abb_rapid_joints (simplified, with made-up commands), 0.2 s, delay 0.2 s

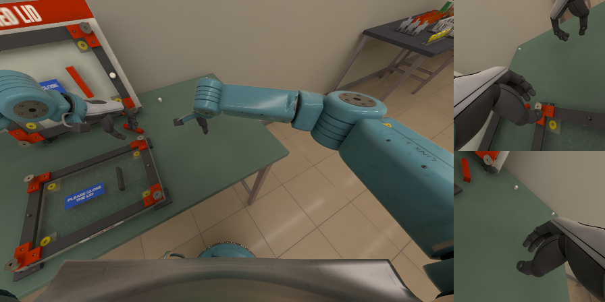R joints 88 3 -88 81 44 -72 67, 558 86 89, 1 0 -100, 96 29 1, 30, tips 15 24 124, 24 70 125, 7 69 126. L joints 99 79 -93 120 70 -53 30, 491 321 139, 1 0 -100, -95 31 -1, 30, tips 16 -24 124, 24 -70 125, 6 -69 126. Torso joints 257. Base. Head 0 55. Camera 160 1 500, 57 0 -82, 0 -100 0
T_ROB_R: MoveAbsJ [87.8,2.8,-88.3,81.1,43.9,-72.5,67.0], v10, fine, tool0;
T_ROB_R: g_MoveTo 30.2;
T_ROB_R: Set_thumb [14.5,24.2,124.2];
T_ROB_R: Set_index [23.8,69.7,125.4];
T_ROB_R: Set_middle [6.6,69.1,125.7];
T_ROB_L: MoveAbsJ [98.6,78.5,-93.2,120.0,70.0,-52.7,29.9], v10, fine, tool0;
T_ROB_L: g_MoveTo 30.1;
T_ROB_L: Set_thumb [15.6,-24.3,124.2];
T_ROB_L: Set_index [24.0,-69.6,125.1];
T_ROB_L: Set_middle [6.1,-69.3,125.6];
Set_torso [256.8];
Set_base [0.0,0.0,0.0];
Set_head [-0.1,55.1];

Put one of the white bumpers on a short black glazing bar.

T_ROB_R: MoveAbsJ [87.8,2.8,-88.4,81.3,43.9,-72.6,67.1], v400, fine, tool0;
T_ROB_R: Set_thumb [13.9,23.8,124.2];
T_ROB_R: Set_index [23.8,69.6,125.4];
T_ROB_R: Set_middle [6.7,69.0,125.8];
T_ROB_L: MoveAbsJ [98.7,78.6,-93.1,120.3,69.8,-52.7,30.1], v500, fine, tool0;
T_ROB_L: g_MoveTo 30.4;
T_ROB_L: Set_thumb [15.4,-24.5,124.2];
T_ROB_L: Set_index [23.9,-69.4,125.1];
T_ROB_L: Set_middle [6.1,-69.2,125.6];
Set_base [83.3,35.5,-13.8];
Set_head [0.1,55.0];
